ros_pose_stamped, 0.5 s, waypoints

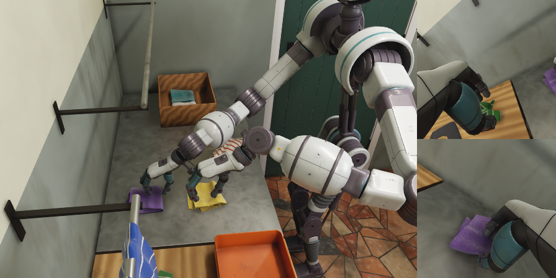R 780 183 855, 16 -1 -99, 99 0 16, 41, tips 21 27 153, 30 88 154, 5 89 154. L 604 445 1088, 24 5 -97, -95 -17 -25, 42, tips 21 -27 153, 30 -89 155, 6 -90 154. Base. Camera 663 1251 1913, -7 -79 -60, -100 10 -1
right_pose: {position: {x: 0.7803, y: 0.1826, z: 0.8550}, orientation: {x: 0.705, y: 0.705, z: 0.053, w: 0.058}}
right_gripper: {position: 0.0409}
right_thumb: {thumb_x: 0.0213, thumb_y: 0.0272, thumb_z: 0.1534}
right_index: {index_x: 0.0299, index_y: 0.0885, index_z: 0.1545}
right_middle: {middle_x: 0.0055, middle_y: 0.0885, middle_z: 0.1544}
left_pose: {position: {x: 0.6035, y: 0.4447, z: 1.0880}, orientation: {x: -0.762, y: 0.635, z: -0.078, w: 0.097}}
left_gripper: {position: 0.0424}
left_thumb: {thumb_x: 0.0215, thumb_y: -0.0265, thumb_z: 0.1529}
left_index: {index_x: 0.0300, index_y: -0.0890, index_z: 0.1547}
left_middle: {middle_x: 0.0060, middle_y: -0.0896, middle_z: 0.1543}
base: {forward: 0.0000, left: 0.0000, turn_left: 0.000}

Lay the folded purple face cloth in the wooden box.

right_pose: {position: {x: 0.7875, y: 0.1817, z: 0.8317}, orientation: {x: 0.705, y: 0.705, z: 0.054, w: 0.058}}
right_gripper: {position: 0.0410}
right_thumb: {thumb_x: 0.0214, thumb_y: 0.0269, thumb_z: 0.1530}
right_index: {index_x: 0.0294, index_y: 0.0888, index_z: 0.1546}
right_middle: {middle_x: 0.0055, middle_y: 0.0886, middle_z: 0.1544}
left_pose: {position: {x: 0.6036, y: 0.4446, z: 1.0882}, orientation: {x: -0.762, y: 0.635, z: -0.078, w: 0.097}}
left_gripper: {position: 0.0425}
left_thumb: {thumb_x: 0.0214, thumb_y: -0.0267, thumb_z: 0.1529}
left_index: {index_x: 0.0301, index_y: -0.0889, index_z: 0.1547}
left_middle: {middle_x: 0.0060, middle_y: -0.0890, middle_z: 0.1543}
